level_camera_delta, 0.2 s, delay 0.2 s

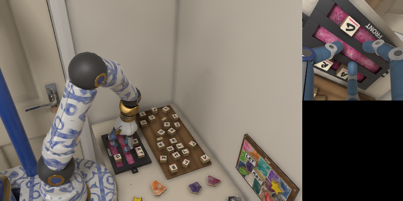R -126 873 817, -19 98 -3, -52 -7 85, 38, tips 0 -27 147, 24 13 146, -24 13 147. Camera 934, -1 62 79, 100 1 0

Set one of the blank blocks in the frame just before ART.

R578501593495542489499t500500500i499500500m500500500
